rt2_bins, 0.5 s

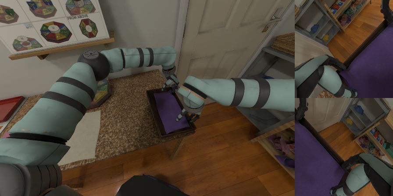R 452 -21 853, -22 34 -91, 50 -77 -40, 58, tips 13 6 105, 17 73 105, 3 79 106. L 618 86 853, -22 34 -92, -50 77 40, 58, tips 12 -5 105, 18 -73 106, 4 -79 106. Base. Head 20 36. Camera 204 31 1262, 60 28 -75, 33 -94 -8

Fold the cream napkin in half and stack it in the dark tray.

0 122 135 147 115 120 128 81 128 128 128 128 128 128 128 123 127 121 135 147 114 118 128 81 128 128 128 128 128 128 128 135 127 128 128 128 128 128
